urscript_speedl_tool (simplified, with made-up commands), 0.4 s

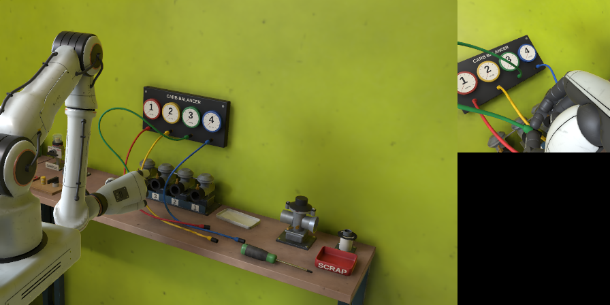R -251 607 1500, -3 23 97, 93 -35 11, 0, tips 24 53 155, 26 78 158, 9 63 90, -14 61 80, -31 59 73. Base. Camera 724, 2 32 95, 100 -7 0

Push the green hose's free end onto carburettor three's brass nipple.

speedl(in_tool([0.051, -0.036, 0.053, -0.50, 0.23, 0.45]), a=5)
rq_move(255)
set_thumb([0.000, 0.000, 0.000])
set_index([0.000, 0.000, 0.000])
set_middle([0.000, 0.000, 0.000])
set_ring([0.000, 0.000, 0.000])
set_little([0.000, 0.000, 0.000])
set_base([0.000, 0.000, 0.000])
